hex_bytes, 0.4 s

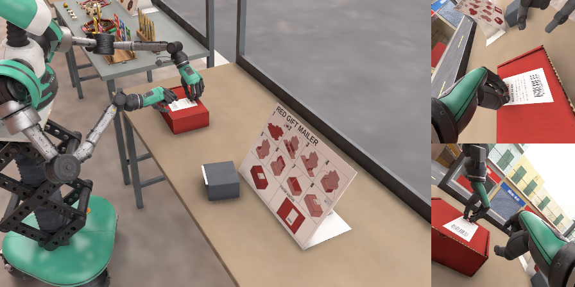R -181 964 1514, 63 73 27, 65 -69 33, 27, tips 15 18 124, 15 76 125, 7 43 74, -9 40 66, -22 39 59. L -110 1019 1656, 3 100 1, -67 1 74, 7, tips 16 -36 124, 21 -58 125, 4 -58 125, -12 -59 122, -28 -61 109. Base. Camera 1111, 0 61 79, 100 0 0

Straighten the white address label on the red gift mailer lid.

6458317F690C8386C99B37FF7BD8007FF8377FF80080080080080080080080080096586F742800800800EB4800800800800800800800800800800800800800800800800800800
